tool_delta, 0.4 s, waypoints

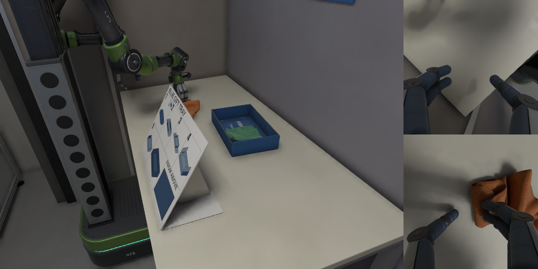R -137 597 1327, 12 98 -18, 55 -22 -81, 41, tips 0 -30 145, 12 28 146, -12 28 146. L -403 512 1370, 34 93 15, -59 34 -74, 66, tips 0 42 146, 12 -41 146, -12 -41 147. Base. Camera 625, -2 53 85, 100 4 0

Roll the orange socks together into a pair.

R500519507501500500500t500500500i500499500m500500501 L500500500500500500501t500500500i500500500m500500500 B500500500
